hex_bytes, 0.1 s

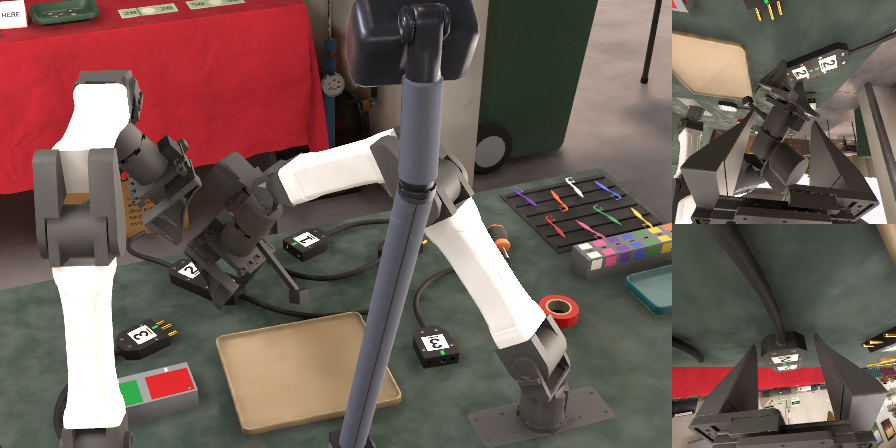R -166 953 1291, -49 83 26, -47 0 -88, 75. L -247 793 1242, 55 81 22, -29 -6 95, 75. Camera 1767, 0 54 84, 100 0 0

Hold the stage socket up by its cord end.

7F880080D7FF7F57FF000800800800800800800000
